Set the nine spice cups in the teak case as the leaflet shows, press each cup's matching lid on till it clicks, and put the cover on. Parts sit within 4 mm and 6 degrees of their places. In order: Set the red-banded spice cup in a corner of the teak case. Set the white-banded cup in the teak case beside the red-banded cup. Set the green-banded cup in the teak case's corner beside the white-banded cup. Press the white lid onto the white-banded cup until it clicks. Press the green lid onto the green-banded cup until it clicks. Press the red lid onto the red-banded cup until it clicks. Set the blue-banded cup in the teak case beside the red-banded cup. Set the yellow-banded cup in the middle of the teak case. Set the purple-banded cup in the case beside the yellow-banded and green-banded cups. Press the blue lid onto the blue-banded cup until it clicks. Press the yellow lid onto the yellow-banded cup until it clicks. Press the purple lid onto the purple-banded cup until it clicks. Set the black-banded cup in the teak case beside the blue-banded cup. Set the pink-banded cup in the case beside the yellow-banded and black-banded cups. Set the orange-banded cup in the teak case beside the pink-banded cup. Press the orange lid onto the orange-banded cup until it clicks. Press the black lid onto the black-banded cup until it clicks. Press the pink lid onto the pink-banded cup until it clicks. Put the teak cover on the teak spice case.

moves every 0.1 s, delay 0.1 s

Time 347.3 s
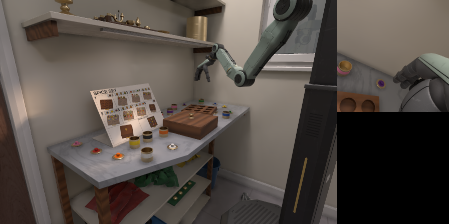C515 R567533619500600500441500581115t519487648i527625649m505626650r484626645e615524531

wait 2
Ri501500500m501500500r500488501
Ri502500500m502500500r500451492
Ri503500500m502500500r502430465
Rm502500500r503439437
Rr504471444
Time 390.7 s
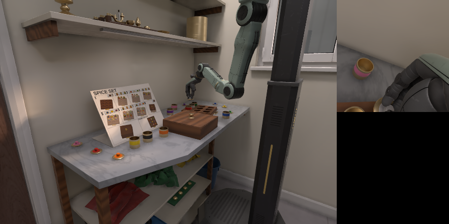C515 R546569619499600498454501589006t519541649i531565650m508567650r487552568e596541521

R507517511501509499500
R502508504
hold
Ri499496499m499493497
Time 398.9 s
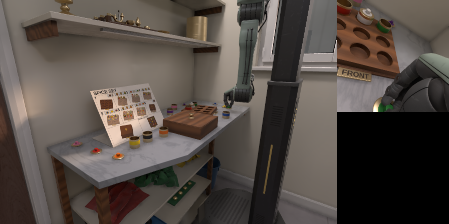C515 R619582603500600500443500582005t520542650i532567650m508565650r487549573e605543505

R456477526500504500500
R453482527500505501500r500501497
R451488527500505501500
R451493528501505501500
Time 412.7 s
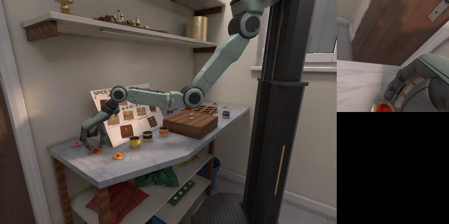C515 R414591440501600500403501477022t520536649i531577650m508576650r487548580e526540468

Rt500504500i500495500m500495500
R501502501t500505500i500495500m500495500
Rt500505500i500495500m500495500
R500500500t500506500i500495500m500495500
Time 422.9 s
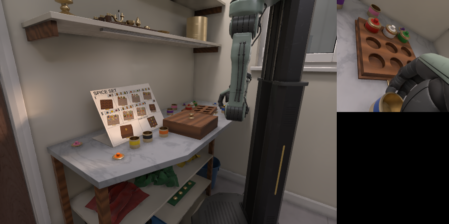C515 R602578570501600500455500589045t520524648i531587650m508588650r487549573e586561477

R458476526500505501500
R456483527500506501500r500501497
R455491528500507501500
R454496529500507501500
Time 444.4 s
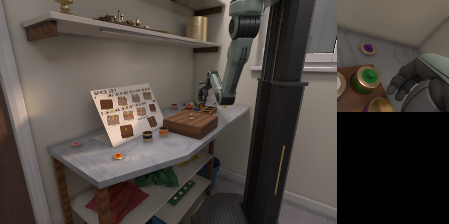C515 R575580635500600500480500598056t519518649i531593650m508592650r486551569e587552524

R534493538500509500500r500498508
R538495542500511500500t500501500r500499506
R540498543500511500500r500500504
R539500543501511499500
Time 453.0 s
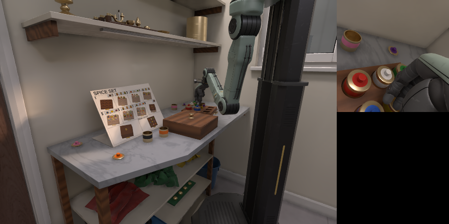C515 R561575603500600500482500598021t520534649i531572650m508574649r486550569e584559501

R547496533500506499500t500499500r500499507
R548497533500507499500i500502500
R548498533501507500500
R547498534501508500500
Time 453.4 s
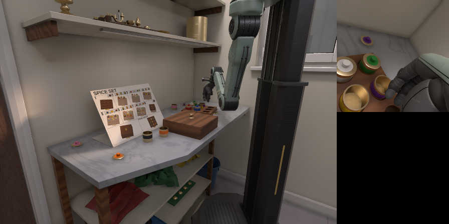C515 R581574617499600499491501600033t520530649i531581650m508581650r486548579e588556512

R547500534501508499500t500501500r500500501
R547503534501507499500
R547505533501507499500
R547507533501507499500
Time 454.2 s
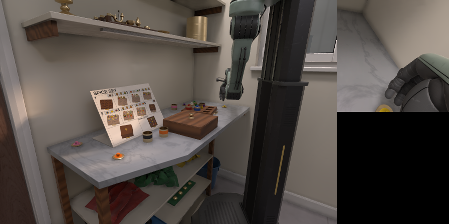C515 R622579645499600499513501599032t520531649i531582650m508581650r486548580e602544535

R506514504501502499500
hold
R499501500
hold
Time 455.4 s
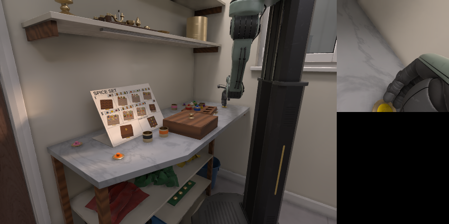C515 R627592649500600500516500599016t519539649i531573650m508574650r486548580e603544536

Rt500498500i500494500m500495500
Ri500493500m500495500
Rt500502499i499498499m500499499
R500495499t500507498i499498498m500499498r500500498
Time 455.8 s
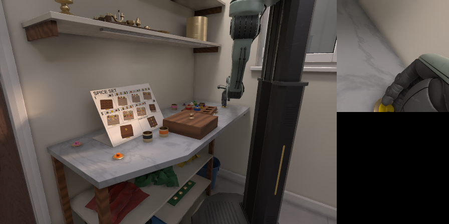C515 R627593649500600501516500599010t519539649i531566651m508569650r486548580e603544536

R499484498t501512497i499497498m499497498r500500496
R495474497500499500500t501509498
R488472494500498500500t501507499r500500496
R476472487500497500500t501507498i499495498m500496498r500500497
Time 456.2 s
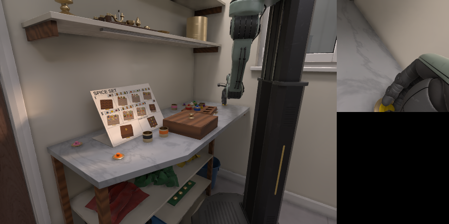C515 R626587649500600500515500599007t519542648i531566650m508569649r486548577e603544536

R464472480499496500500t501508498m500496498r500500497
R454474475499495500500t501509497i499495498r500501497
R450478473499494500500r500501497
R448486472499494500500r500501497
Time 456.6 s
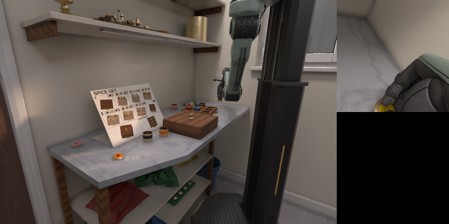C515 R611575641500600501510499600006t519542648i531565650m508568649r486549573e597548531

R447493471499494501500m500496498r500501497
R446497471499493501500
R445499471499493501500
R447501471499494501500r500502498
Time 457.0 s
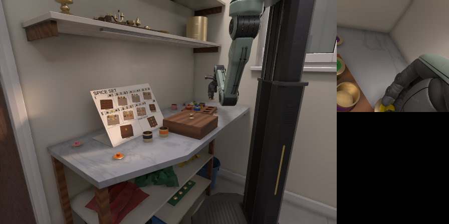C515 R588570629500600501500499600006t520542648i531565650m508568649r486550569e589553521

R451502473499495500500
R461506479499495500500
R475511487499496501500
R487509494
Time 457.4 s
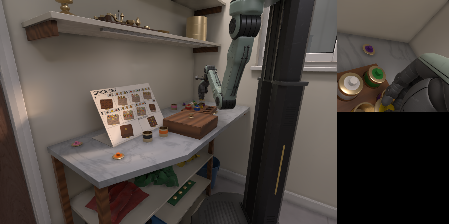C515 R567572617501600501493499600006t520542648i531565650m508568649r486552567e584556513

R496504497
hold
R500500500
hold
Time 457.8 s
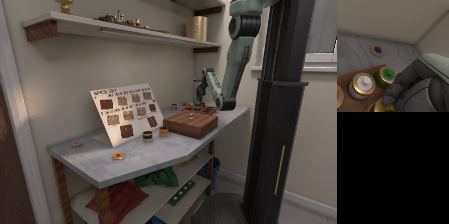C515 R564574616500600500491500600006t520542648i531565650m508568649r486552567e583557511

R500503500500499501500
R500508499501500503500
R500510499
R500510499
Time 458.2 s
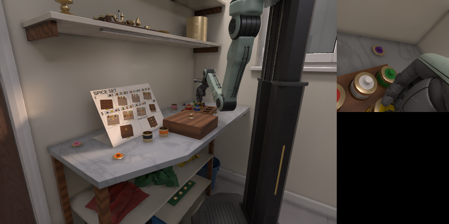C515 R564576616497600501491499600006t520542648i531565650m508568649r486552567e584557510

R500509499
R500508499
R500506500
R500506500
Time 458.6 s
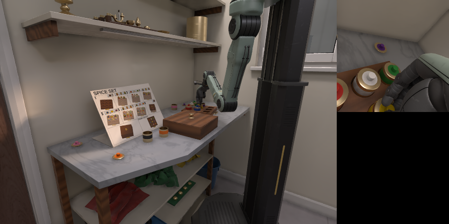C515 R564580615497600501491499600006t520542648i531565650m508568649r486552567e584558507

R500506500
R500508500t500509498
R500509500
hold
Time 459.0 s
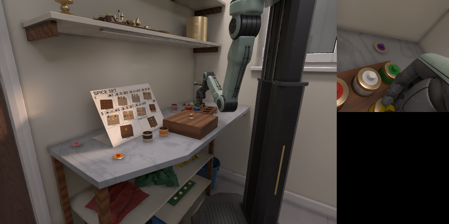C515 R564581615497600501491498600006t519542648i531565650m508568649r486552567e584558507

hold
R499506500499500498500t501508498i499496499m500497499
R499504500499500497500t500504499i499498499m500498499
R499501500t500499500i500500499m500499500
R500497500i500501500m500501500
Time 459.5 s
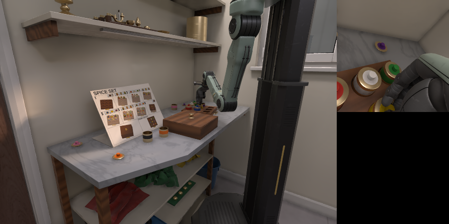C515 R564581615499600500491500600006t519542648i531565650m508569649r486552567e584558508

R499488501t500499500i500501500
R498480503500499499500t500499500m500501500
R492481515500498499500t500498500i500502500m500502500
R485486529500498500500t500494500i500507500m500506500r500499502
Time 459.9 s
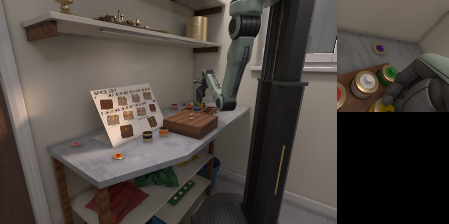C515 R564576616500600500490500600010t519540648i531567650m508570649r486552567e583557510

R479490542500497500500t500491500i500513500m500510500r500498506
R475491550500496500500t500491500i500513500m500510500
R473494553500496500500t500495500r500499506
R473498552501497500500t500499500r500499506
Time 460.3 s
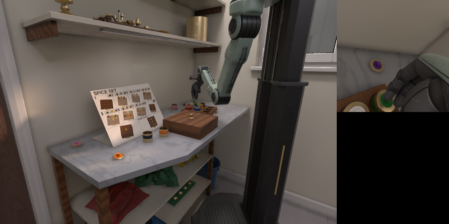C515 R555571633500600499486501599028t519532648i531578650m508579649r486550572e579550528

R476502547501497501500r500499506
R479506542502497501500r500499504
R481510537502498500500
R483514531502498500500
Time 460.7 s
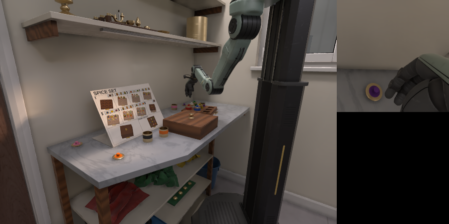C515 R545572654500600498481502598032t519531648i531582650m508582649r486549579e573537545

R486517528502498501500
R489519524
R493521516501499500500
R496521508501499500500
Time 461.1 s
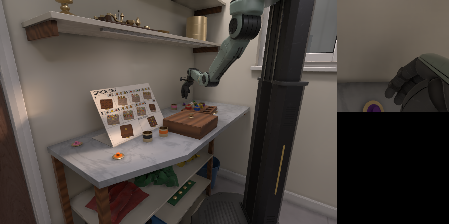C515 R538579667500600499478501598032t519531648i531582650m508582649r486549579e570526556

R498513503
R500504500
hold
hold
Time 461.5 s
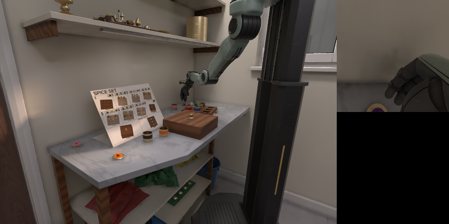C515 R537585669500600499477501597032t519531648i531582650m508582649r486549579e569524558

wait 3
R501500500
hold
R500500500
hold
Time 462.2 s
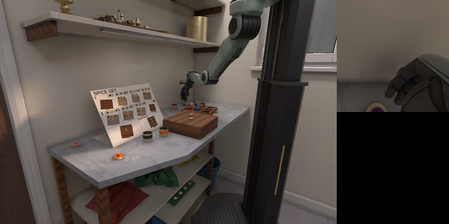C515 R537585670500600500477500597032t519531648i531582650m508582649r486549579e569524558

Ri499501500
R500505500t500503500i499497500m500497500
R499512500t500504500i500496500m500496500
R499516500t500504500m500496500
R500516501t500504500i500496500m500496500
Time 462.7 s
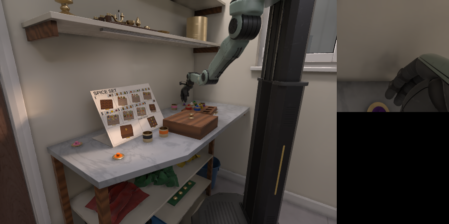C515 R537587669500600499477501597028t519533648i530580650m508580649r486549579e569523558

R500513500t500503500i500496500m500496500
R500509500t500503500i500496500m500496500
R500505499t500503500i500496500m500496500
Rt500504500i500496500m500496500
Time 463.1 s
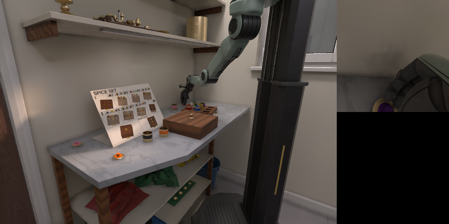C515 R537593670500600499477501597019t519537648i531575650m508575649r486549579e569522559

Rt500504500i500496500m500496500
Rt500504500i500496500m500496500
R500496500t500505500i500496500m500496500
R500485500t500506500i500496500m500496500
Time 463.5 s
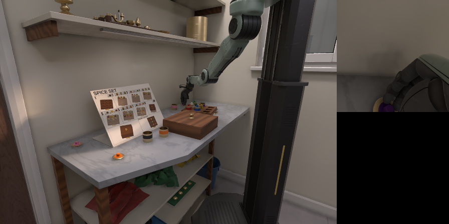C515 R537593670500600500477500597012t519539649i531570650m508570650r486549579e569522559

R503473498t500500499i500495500m500498500
R507467493501501500500t500504498i499499499m500499499
R513468486t501508497i499498498m500497498r500500498
R518471481499502500500t502513496i499497498m500496497r500500496
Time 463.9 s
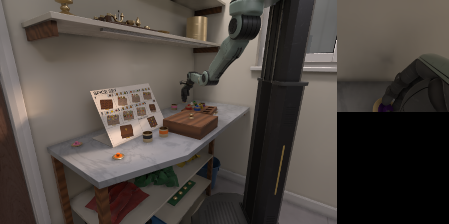C515 R538583668500600501478499598009t519540649i531567650m508568650r486549579e570526556

R520474479499502500500t501511497m500496498
R524477475499502500500r500500497
R530481469499503500500r500500497
R535486465499503500500r500500497
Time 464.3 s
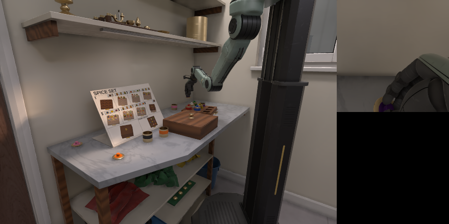C515 R547571659500600501481499598007t520543648i531569650m508568649r486549575e574535548

R539494460498503500500i499495498r500501497
R540502459498504499500r500501497
R538508461499504499500
R530511469499503500500r500501497
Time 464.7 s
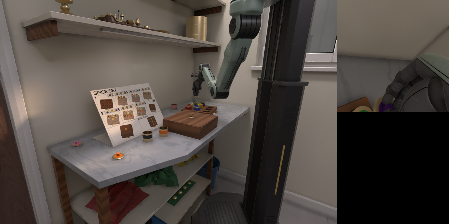C515 R563568642500600501486499599006t520543648i531568649m508568649r486549571e581546534

R520515480498502500500
R510515491
R503509497499501499500r500501498
hold
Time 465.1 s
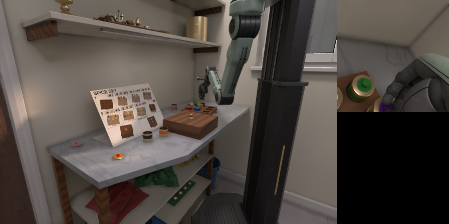C515 R572574633499600500489499599006t520543648i531568649m508568649r486550569e585552525

hold
hold
hold
R500505500
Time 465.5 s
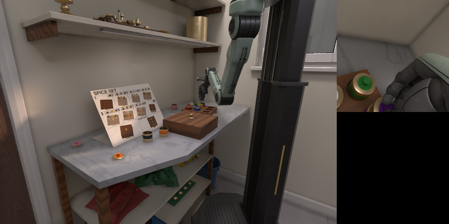C515 R572574632500600500490500599006t520543648i531568649m508568649r486551567e585552524

R500509500
R500511499
R500510499
R500508499
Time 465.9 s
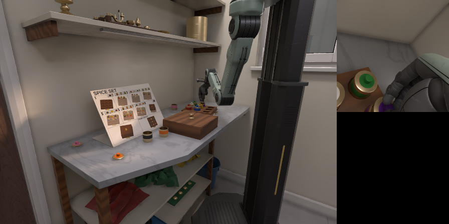C515 R572577632500600500490500599006t520543648i531568649m508568649r486551567e585552523

R500507500
R500507500
R500506500
R500508500
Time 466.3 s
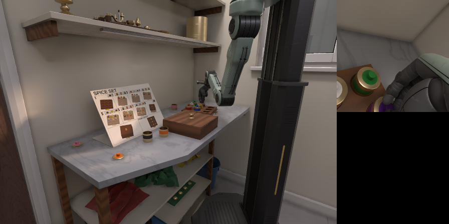C515 R572580632500600500490500599006t519543648i531568649m508568649r486551567e585553522

R500509500
R500509500
R500509500
hold
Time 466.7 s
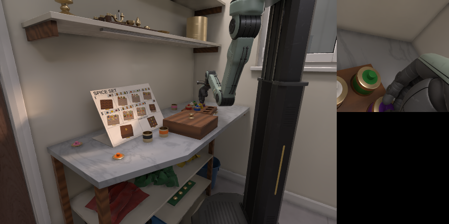C515 R572581632500600500490500599006t519543648i531568649m508568649r486551567e585553522

hold
R500507500t501505499i499498499m500498499
R500504500t500499500i500499500m500499500
R500501500i500501500m500501500
R500497500500499500500t500499500
R500489499500497500500t500499500i500501500m500502500
